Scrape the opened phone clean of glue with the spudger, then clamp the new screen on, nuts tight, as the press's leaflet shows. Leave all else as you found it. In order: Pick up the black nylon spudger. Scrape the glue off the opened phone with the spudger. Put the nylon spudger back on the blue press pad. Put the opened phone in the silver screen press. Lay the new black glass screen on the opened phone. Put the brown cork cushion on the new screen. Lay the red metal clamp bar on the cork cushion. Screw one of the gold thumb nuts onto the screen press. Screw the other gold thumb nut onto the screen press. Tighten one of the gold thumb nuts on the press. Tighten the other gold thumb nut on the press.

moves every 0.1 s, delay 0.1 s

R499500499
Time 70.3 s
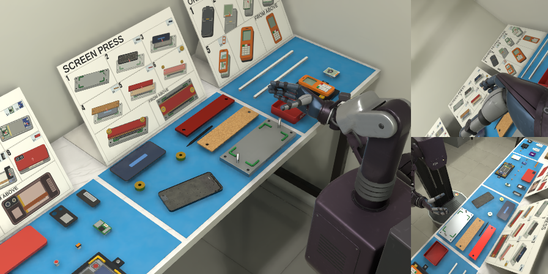C541 R547723543403486482482500598080t513490603i518589604m503590605r489590602l476588586e624777491

B503505500
B509516500
B516528500
B519533500
B517530500
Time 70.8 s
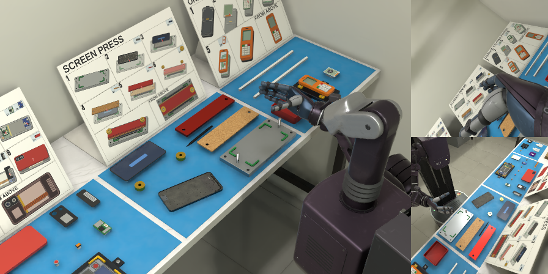C541 R538723542403486482482499598080t513490603i518589604m503590605r489590602l476588586e617777490

B510518500
hold
hold
hold
hold
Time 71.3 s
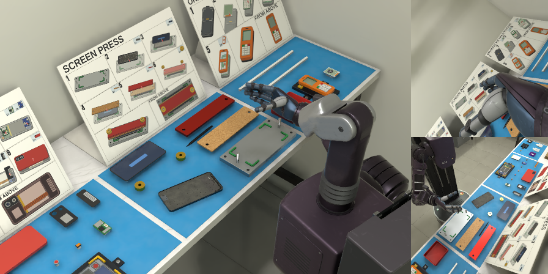C541 R531723541403485482482500598080t513490603i518589604m503590605r489590602l476588586e608777489

hold
hold
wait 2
Ri499500500m500493500r500498500
Ri497500500m500474495r500479500l501492504
Ri496500500m501456478r501454487l503466504
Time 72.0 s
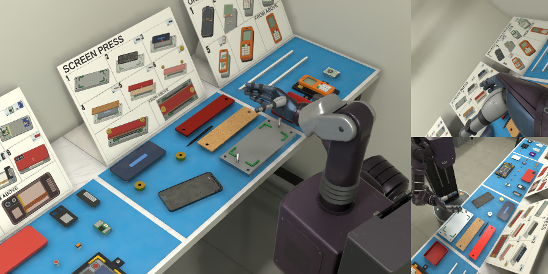C541 R530723541403486482482500598080t513490603i518589604m503588605r489589602l476588586e608777489

Ri496500500m502457461r502451465l506448486
Rm501475464r502468455l505457464
Rm501492480r501490470l503480464
Rm500499493r500499487
Rm500500498r500500496
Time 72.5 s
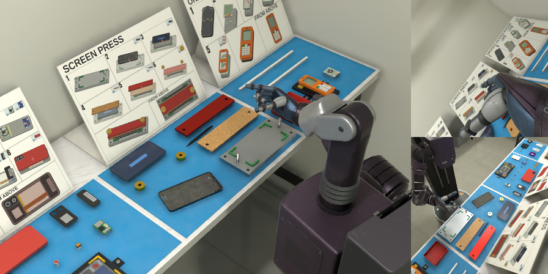C541 R530723541403486482482500598060t513489603i513589604m505537565r491534560l482532559e608777489

hold
R498499499499499501500l501500498
R496496497498497503500
R493493495496495505500e499498504
R491489493494492508500l500500499e498497507
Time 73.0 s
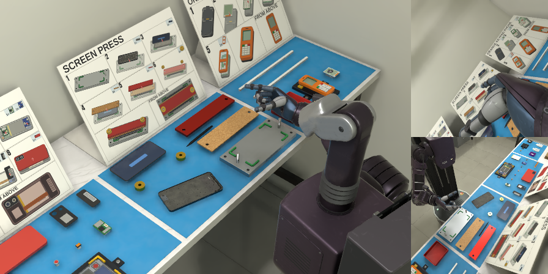C541 R530722541403484481480501598061t513489603i513589604m505537563r492534556l483532552e607777489

R489485492491489511500e497496509
R487482491488487513500e495495511
R486479490486484515500l500500499e495493513
R486476490483482517500e494492514
R486474492479480518500e493491516
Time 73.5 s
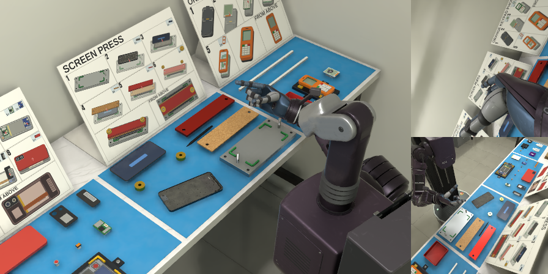C541 R525714537414461467461511591061t513489603i513589604m505537563r492534556l482532551e605775494

R487472495475478519500e492490517
R488472499471476519500e491488519
R488472504467476519500e491487519
R487474509464475518500e491485520
R486478516461475516500e491483520
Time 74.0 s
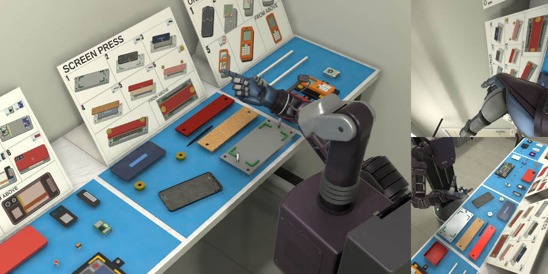C541 R520699535447422467424527560061t513489603i513589604m505537563r492534556l482532550e601770502

R484483523457475514500e492481521
R481489529453475512500e493479521
R478496533451477510500e494478521
R476504537448479507500
R474514540446481505500
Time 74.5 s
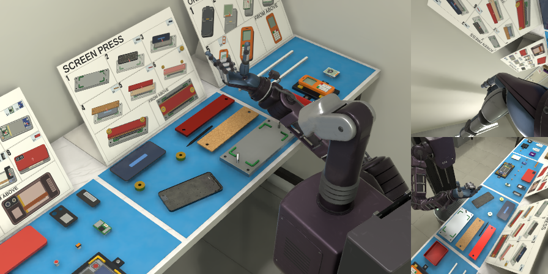C541 R512691550473406519404528499061t513489603i513589604m505537563r492534556l482532550e596760513

R473524541444483503500
R473533539443486501500e497472517
R477540535442490498500e498471516
R481546530443493497500e499471515
R487551525442496496500e501470514
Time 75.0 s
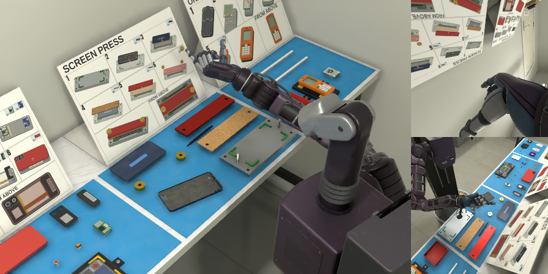C541 R499706572463456582409499459061t513489603i513589604m505537563r492534556l482532550e593748521

R494552519443500495500e502469513
R501551513444503495500e503470511
R508546507446506495500e503470510
R514540502448508496500e504472508
R518534498450510496500e505474506
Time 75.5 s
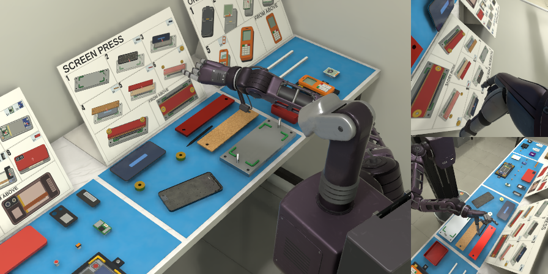C541 R497734581464545582408470477061t513489603i513589604m505537563r492534556l482532550e594734527

R520527495453512497500e505474505
R522519493455513498500e506475504
R522511492459514500500e507476503
R522506492462515501500e507479502
R520501492465515501500e506482501
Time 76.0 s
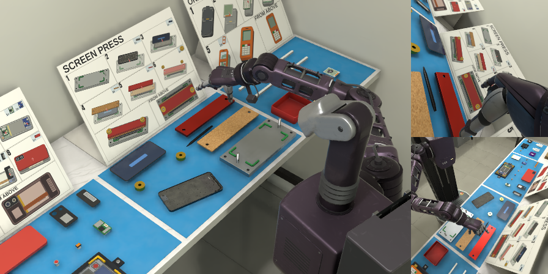C541 R507749578479593530407472522061t513489603i513589604m505537563r492534556l482532550e596722529

R519497492469514501500e507485500
R517494493472513501500e506484500
R514492494476512502500e507486499
R512492495480510502500e505489500
R509492495484508501500e505493499
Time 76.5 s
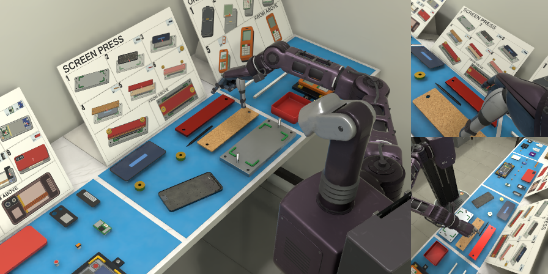C541 R517748574478596484416490554061t513489603i513589604m505537563r492534556l482532550e599713530

R507493496487506501500e503495500
R505495497491504501500e502496500
R503496498495503501500
hold
hold
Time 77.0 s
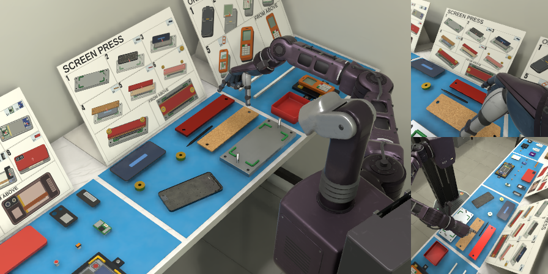C541 R520745572473591467423500563061t513489603i513589604m505537563r492534556l482532550e601710529

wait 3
R499499498
hold
hold
R500499498
hold
Rt500501501i500498501
R495502496502500498500t500508500i500489498
R486507491504500496500t500512496i500485492
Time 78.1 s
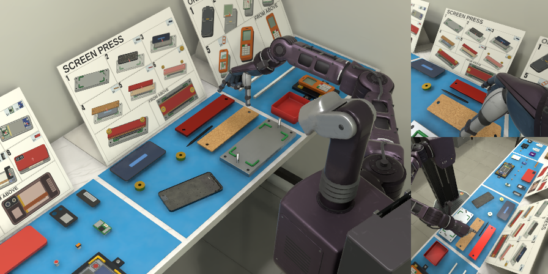C541 R520745572473590467423500564060t513490603i513589604m505537563r492534556l482532550e601710529

R479511488506500495500t500512494i500486488
R477513486507500495500i500490489
R478514486507500495500i501490494
R478514486507500495500i501490498
R478513487507500495500t499496490i502488500e483495501
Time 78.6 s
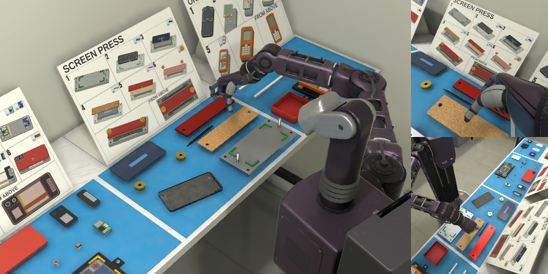C541 R511750567480595476423500563029t514509606i513566592m505537563r492534556l482532550e596710530

R478513486507500494500t499502487i501493500
R478513487507500494500t500509491i500495500
R478513486507500494500t500510495i500497500
R479514487507500495500t501510498
R480513488506500495500t501511500
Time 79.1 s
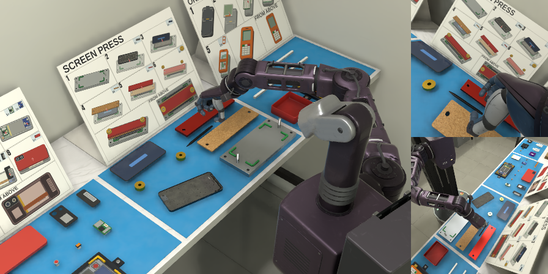C541 R501758561490599487423500563020t513513591i514555592m505537562r492534556l482532550e587709530

R481513489505500496500t501506500
R483513490505500496500t500502499i501494498m500500499r500500499l500501499
R486513491505500496500i500499500m501500500l500501500
R488512492504500497500t501503500m500500501
R490511493503500498500t501504499i501498499m500500499l501500500
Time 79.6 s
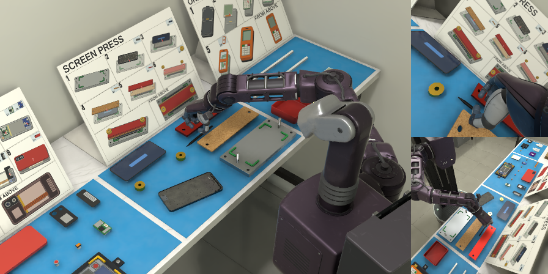C541 R492765557497600496423501563009t514522590i515551591m505537562r492534555l482533550e577710530

R492509494503500498500t501509497i502492496m500500497r500500498l500500498
R494507496t500501500i500501500m500500501r500500501l500499500
R496504497m500500501r500500501l500500501
R498502498501500500500m500500502
hold
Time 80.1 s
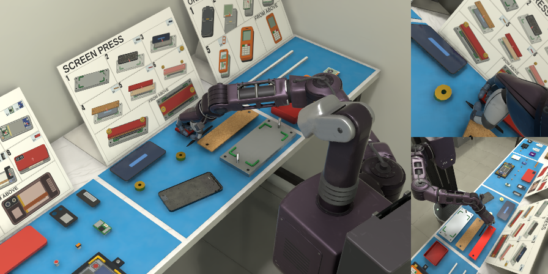C541 R488769555500600500423500563004t515527590i516551591m505536562r492534555l482533550e572712529

hold
hold
R500501498500501500500
R500503498500502500500
R500505498500502500500
R500505499500502500500
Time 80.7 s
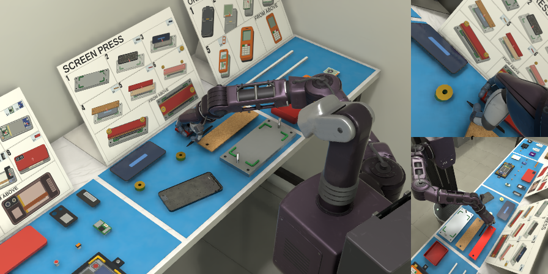C541 R488770555500600500424500564006t515525590i515553591m505537563r492534555l482533550e572712529

R501505499500502500500
R501506498500503500500
R500506498
R499506498
R500505499
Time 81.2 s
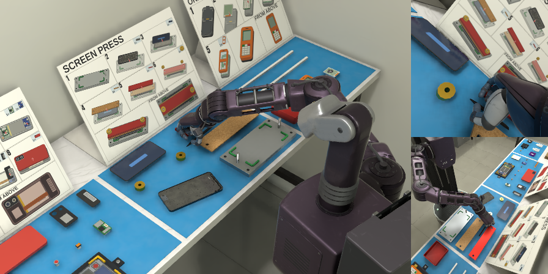C541 R489773554500600500426500567006t515525590i515553591m505537563r492534555l482533550e571714529

R500505499
R500505499
R500506499e496500500
R500499499e501500500
hold
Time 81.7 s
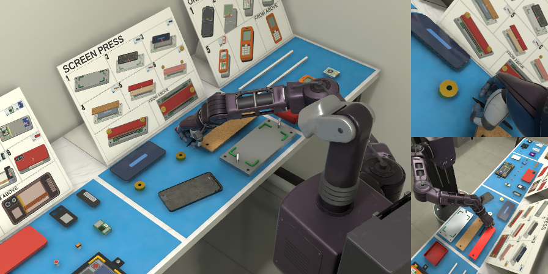C541 R489775554500600500426500567006t515525590i515553591m505536563r492534555l482533550e571715529

hold
hold
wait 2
R499499498502500499500
R499499498506499499500
R499499498510498499500m499500500
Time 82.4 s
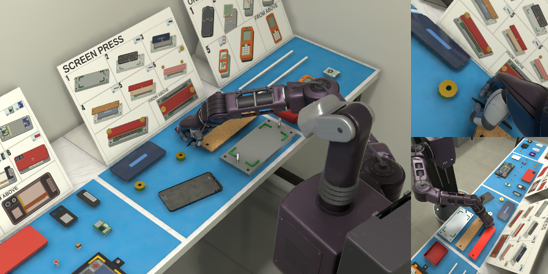C541 R489775555500600501426500567007t515525590i515553591m505537563r492534555l482533550e571715529

R499499498512497499500
R499500498511497499500
R499502498
R499505498
R500506499501500500500
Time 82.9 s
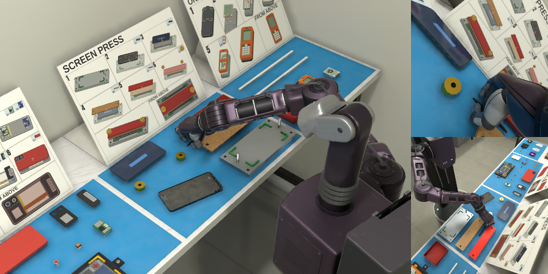C541 R488775555501599517423490564007t514525590i515553591m505536563r492534555l482533550e571715529

R500505499
R500499499500500500500
hold
hold
hold
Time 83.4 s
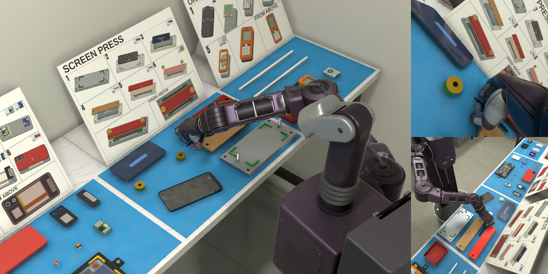C541 R488776555501599517423490564006t514526590i515553591m505536563r492534555l482533550e571716529

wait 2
Rt500504500i500495500m501500500
hold
Ri500495500
Rt500503500i501495500
Ri501495500
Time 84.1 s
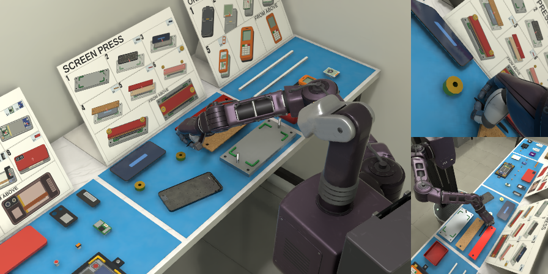C541 R488776555501599517423490564001t515529590i515548592m506536563r492534555l482533550e571716529

Rt500503500i501495500
R500500499t500503500
R500501499t500501499i500499499l500500499
R500502499t501504497i501496497m500500498r500500498l500500498
Rt501505496i501495496m500500497l501500498
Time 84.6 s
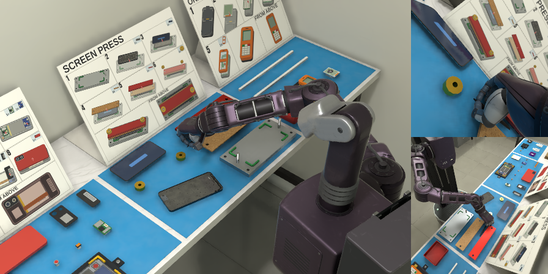C541 R488776555501599517423490564000t514531591i516544592m506536563r492534555l482533550e571716529

R500502499t501505497r500500497l501500498
R500502499t501506497i500494497m500500497l501500498
Rt501506498r500500498
Rm500500497r500500498l500500498
R500503500
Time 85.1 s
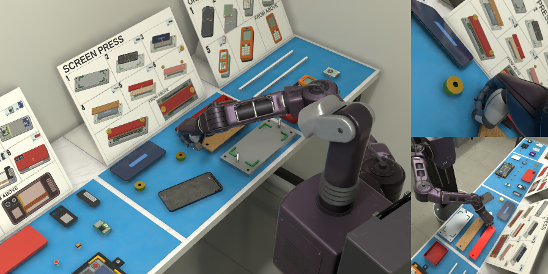C541 R488776555501599517423490563000t514530590i516544591m506537558r492534552l483533547e571716529

Rm500500497r500500498l500500498
hold
Rm500500498r500500498l500501498
Rm500500498r500501498
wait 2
R500498499m500501499r500501499l500501499
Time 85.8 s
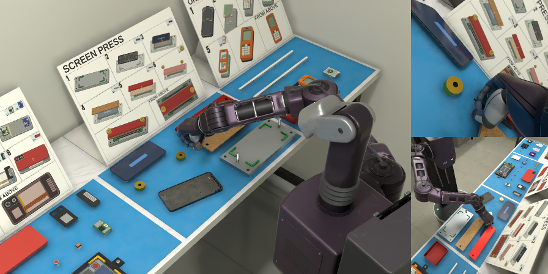C541 R488776555501599517423490563000t514530590i516544591m506537554r492534548l482534544e571716529

R500494499
R498488497
R497485495t501504498i501496498r499501499
R496485494t501503499i500498499m500500501r500501501l500500501
R497488495m500499502r500500502l501499502
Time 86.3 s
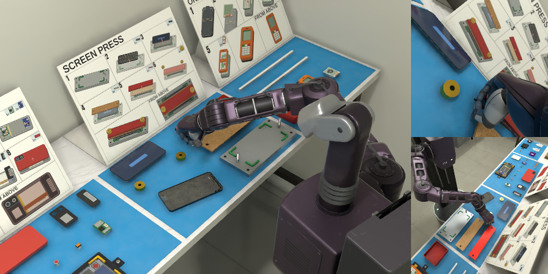C541 R488772554501599517423490564000t514530591i516544592m506538553r492535547l482535543e571714529

R498493496m500499503
R498496497r500499502
hold
hold
R500499499
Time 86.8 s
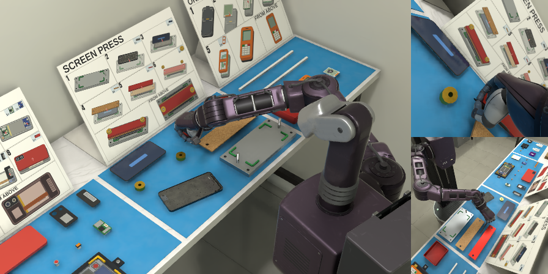C541 R487769553501599517423490564000t515531591i516545592m506537556r492535550l482534545e570713529

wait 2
R503496479500506499500
R507493458499512498500e495493498
R508493445499515498500i501497498m500500501l500500501e486486496
R508497445498516498500t500503498i501496498e478477493
R509500446498516498500t500504498m500500499r500500499l500501500e471472489
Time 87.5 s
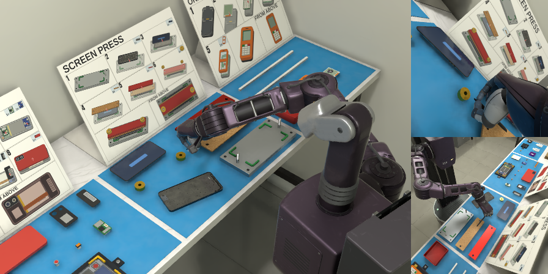C541 R489767540505599516432492573000t515531591i516545592m506537556r492535550l482534545e568710528

R509502448498515497500i501495497r500501498l500500499e467468485
R508509456498513497500t501505497m500500498l500500498e467475483
R506513467499510498500t501506497i501494496m500501498l500500498e471483484
R504513481499506499500r499501499e478490487
R501510492500503499500i500495497m500501498l500501499e487494492
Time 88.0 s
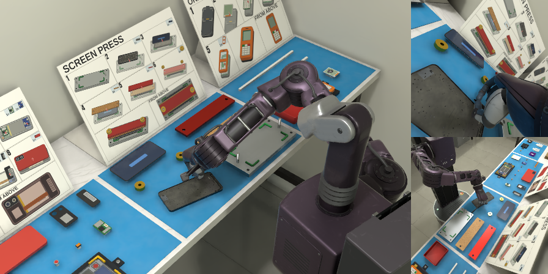C541 R493770517510599511450495587000t514531590i517544592m506537554r492536548l482534544e554698522

R500506498t501504498i500496498m500500499e493495495
Rt501503499i500497498m500499501r500499501l500500501e495495496
Rm500499503r500499502l501499502
hold
Rm500500502l501499502
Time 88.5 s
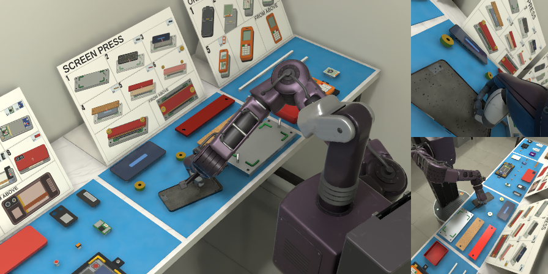C541 R493773516511599511453496588000t514531591i516544592m506537554r491535549l482535544e550695519

hold
hold
Rt500502499i500498499
Rt499500500i500500501l500500499
Rt500498500i500502500
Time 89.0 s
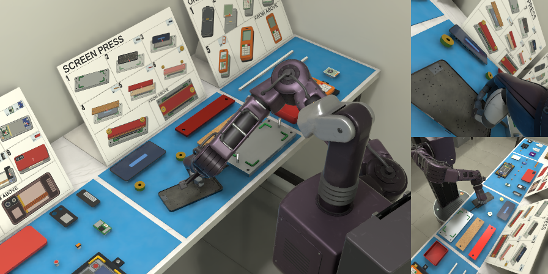C541 R493773516512599511453496588000t514531591i516544592m506537556r491535550l482534546e550695519

Rt500495500i499505499
Rt501493500i499510499m500500501r500500501l500500501
Rt500496500m500500502l500500502
Rt500498500m500500505r500500502l500500503
hold
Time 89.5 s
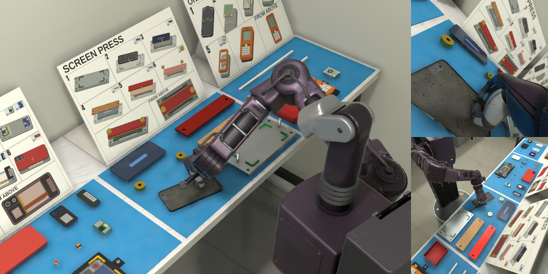C541 R493773516512599511453496588007t515525591i515553591m506537557r491535551l482534546e550695519

R500497499r500500502e501493499
R501491499m499500502l500500501e500485496
R506486502499498500500r500500502l500500501e506480497
R514486508499496499500m500500501e517481503
R521488512499495498500l501500501
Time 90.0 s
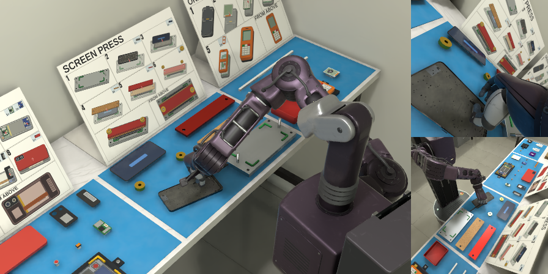C541 R494770516511599511452496588008t514524591i515555592m505537562r491535553l481533548e551690518

R525489515499495498500r500499501
R523490514499495498500
R519492512499495498500
R514494508r500499501l500499501e521500506
R508496505500498499500
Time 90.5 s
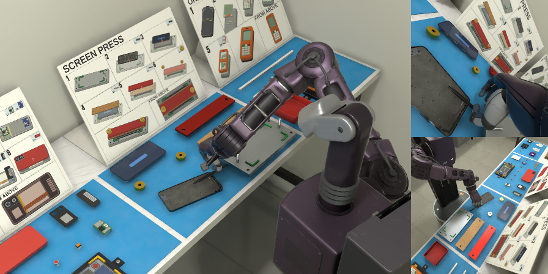C541 R505765523513599510444499583009t514524591i515555592m505537562r491534555l482533549e565685522

R504498502500499499500
hold
R500499499
R500499499
hold
hold
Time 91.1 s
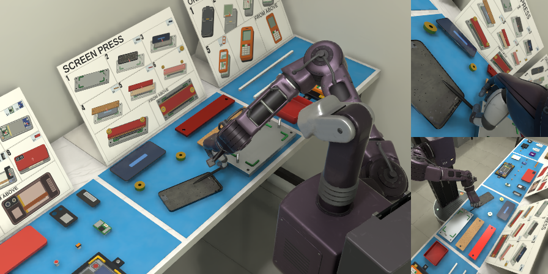C541 R507764525514599510443500582009t514524591i515555592m505537562r491534556l482532550e568685523

Rt500500501i500501502
Rt501495506i499508509m499500510
Rt500482513i500521513m498512529
Rt499472512i503527510m499531539
Rt500472506i505524503m501549531
Rt498482500i505513500m501537514
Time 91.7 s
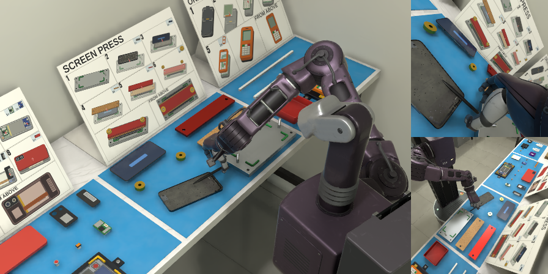C541 R507764525514599510443500582053t514502604i516580605m504556599r491534556l482532550e568685523

Ri503505499m501522501
Rm500510499
hold
hold
hold
R499504499500499500500t500515501i500490500m500489500
